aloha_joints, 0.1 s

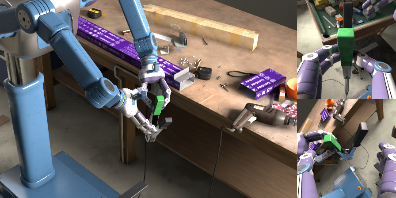R joints 122 -4 67 62 -63 15, 682 -15 319, 9 77 -63, 71 -49 -50, 126, tips 0 -75 146, 12 74 147, -12 74 147. L joints 138 -13 113 -44 36 123, 640 77 272, 65 -42 -64, -52 -86 3, 19, tips 0 18 145, 12 -19 147, -12 -17 147. Torso joints 828. Camera 1586 -979 1292, -56 60 -57, 72 69 1
[2.413, -0.228, 1.978, -0.775, 0.629, 2.146, 0.15, 0.000, 0.018, 0.145, 0.012, -0.019, 0.147, -0.012, -0.017, 0.147, 2.133, -0.062, 1.168, 1.082, -1.094, 0.261, 1.00, 0.000, -0.075, 0.146, 0.012, 0.074, 0.147, -0.012, 0.074, 0.147, 0.828]

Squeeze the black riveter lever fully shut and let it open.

[2.412, -0.235, 1.959, -0.805, 0.628, 2.187, 0.04, 0.000, -0.008, 0.132, 0.012, 0.005, 0.136, -0.012, 0.003, 0.138, 2.137, -0.067, 1.174, 1.089, -1.089, 0.265, 1.00, 0.000, -0.075, 0.146, 0.012, 0.074, 0.147, -0.012, 0.074, 0.147, 0.828]
